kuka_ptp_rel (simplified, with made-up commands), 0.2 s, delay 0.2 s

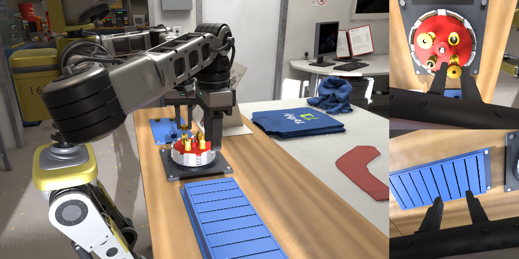R joints 79 102 -63 132 103 -100 43, 261 -384 202, 1 0 -100, 19 98 1, 40. L joints 95 -1 -95 100 -86 84 -14, 314 -87 125, 0 0 -100, -91 41 0, 23. Torso joints 434. Base. Camera -13 -915 468, 37 85 -37, 91 -41 -2

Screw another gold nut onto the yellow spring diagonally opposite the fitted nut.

L: PTP_REL {A1 -0.75, A2 0.11, A3 -0.93, A4 0.14, A5 -0.92, A6 -0.78, A7 0.07}
L: GRIP(0.0)
